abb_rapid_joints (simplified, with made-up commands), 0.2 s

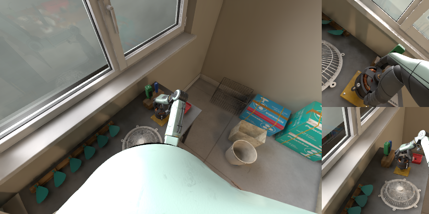R joints 21 18 87 33 -86 -60, 624 -83 123, 0 0 -100, 75 66 0, 93, tips 20 1 149, 30 113 150, 8 113 150, -14 52 67. Torso joints 766. Base. Head -8 56. Camera 101 -9 935, 56 -7 -83, -13 -99 0
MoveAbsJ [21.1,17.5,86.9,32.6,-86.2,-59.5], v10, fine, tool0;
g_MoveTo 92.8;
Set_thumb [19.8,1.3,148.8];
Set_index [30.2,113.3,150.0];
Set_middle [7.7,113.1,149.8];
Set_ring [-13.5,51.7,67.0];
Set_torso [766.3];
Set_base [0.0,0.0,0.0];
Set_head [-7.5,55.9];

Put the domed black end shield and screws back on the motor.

MoveAbsJ [21.2,17.4,86.2,32.6,-85.5,-60.0], v30, fine, tool0;
g_MoveTo 77.9;
Set_thumb [20.7,31.1,148.6];
Set_index [29.8,96.6,151.0];
Set_middle [8.3,98.9,149.0];
Set_ring [-13.5,51.8,66.9];
Set_head [-7.7,56.0];
